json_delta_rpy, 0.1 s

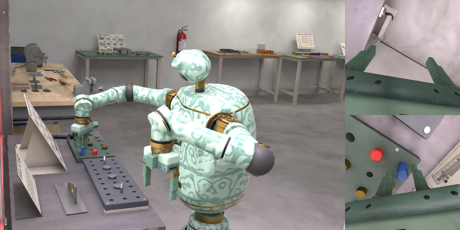R 481 -396 61, 0 -1 -100, 72 70 0, 38. L 390 399 196, -1 0 -100, -34 94 0, 110. Base. Camera 819 1518 728, -37 -90 -25, -93 36 6

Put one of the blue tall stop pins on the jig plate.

{"right": {"position": {"x": 0.0, "y": -0.5, "z": -0.5}}}
